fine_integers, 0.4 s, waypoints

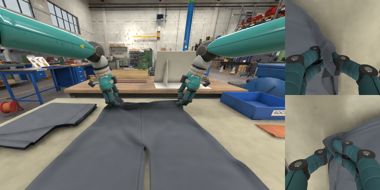R 658 -183 79, 24 21 -95, -96 -8 -27, 0, tips 0 -7 146, 12 6 148, -12 5 147. L 653 127 77, 23 -21 -95, 96 -10 25, 0, tips 0 2 141, 12 -8 145, -12 -8 145. Base. Head 0 20. Camera 202 0 280, 94 0 -34, 0 -100 0
65776,-18334,7935,-20970,18763,-564,0,0,-659,14649,1152,631,14762,-1151,520,14690,65289,12699,7699,21205,18734,532,0,0,154,14088,1151,-812,14528,-1152,-759,14467,0,0,0,8,3492

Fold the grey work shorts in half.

65663,-18341,7418,-20977,18783,-529,0,0,2695,12408,1151,-2086,13190,-1151,-1864,13216,65180,12695,7238,21217,18754,503,25,0,-1815,12800,1151,1139,13496,-1152,1191,13466,25,0,0,8,3482
